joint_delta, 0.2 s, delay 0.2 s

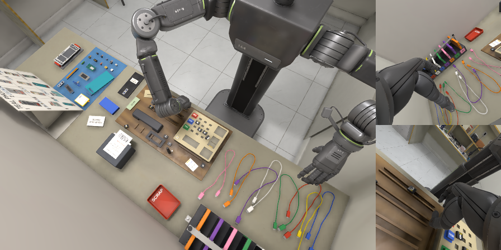R joints 97 31 -129 93 126 -78 -136, 405 -176 885, 1 0 -100, -100 -1 -1, 14, tips 14 21 90, 14 58 92, 6 36 62, -8 34 55, -18 33 50. L joints 133 89 -112 131 79 -77 43, 423 332 1130, 0 0 -100, -100 0 0, 81, tips 13 10 103, 18 -89 104, 3 -90 105, -11 -90 102, -24 -88 86. Torso joints 753. Base. Camera 711 111 1738, -28 -23 -93, -58 81 -3

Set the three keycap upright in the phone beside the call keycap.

R522601449552457502457500t500500500i500499500m500500500r500500500l500500500 L500499500498500501499500 B500500500
